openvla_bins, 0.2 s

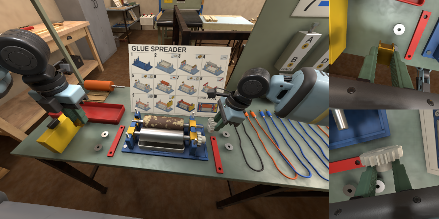R 209 63 482, -19 66 72, 11 -72 69, 25. L -277 31 385, 0 69 72, 99 8 -7, 22. Base. Head 6 46. Camera 430, 0 -70 -72

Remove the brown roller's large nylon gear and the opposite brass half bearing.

128 131 131 128 128 128 1 115 152 147 128 128 128 1 128 128 128 128 128
